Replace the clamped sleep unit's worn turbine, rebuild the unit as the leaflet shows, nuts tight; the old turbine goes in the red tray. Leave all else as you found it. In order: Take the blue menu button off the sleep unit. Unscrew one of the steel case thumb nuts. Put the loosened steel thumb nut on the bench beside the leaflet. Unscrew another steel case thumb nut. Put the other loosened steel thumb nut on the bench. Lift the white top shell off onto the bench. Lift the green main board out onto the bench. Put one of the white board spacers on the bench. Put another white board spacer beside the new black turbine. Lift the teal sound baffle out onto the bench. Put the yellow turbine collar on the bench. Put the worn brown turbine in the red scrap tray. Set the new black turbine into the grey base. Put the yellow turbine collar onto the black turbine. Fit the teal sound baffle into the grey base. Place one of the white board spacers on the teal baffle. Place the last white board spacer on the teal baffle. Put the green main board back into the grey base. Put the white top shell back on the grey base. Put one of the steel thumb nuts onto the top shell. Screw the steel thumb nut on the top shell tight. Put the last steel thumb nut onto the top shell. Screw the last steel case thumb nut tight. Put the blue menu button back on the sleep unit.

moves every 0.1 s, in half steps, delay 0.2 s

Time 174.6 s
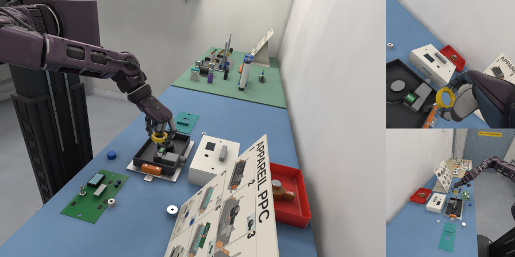C530 R486588398500600500596500474038t512514604i520565605m505564605r491536547l482535543e414526365

R513518581e561510536
R505544549502498499500e537526522
R500564520t502518496i498490498m500492498
R498568504t502515498i498492499m500494499
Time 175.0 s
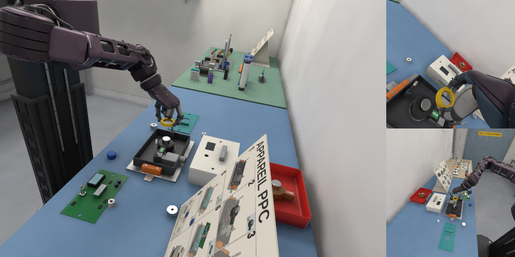C530 R490590417500600500597500474038t512514604i520565605m505564605r492536547l482535543e427528372

R498558501
R500536503
Rt500515497
hold
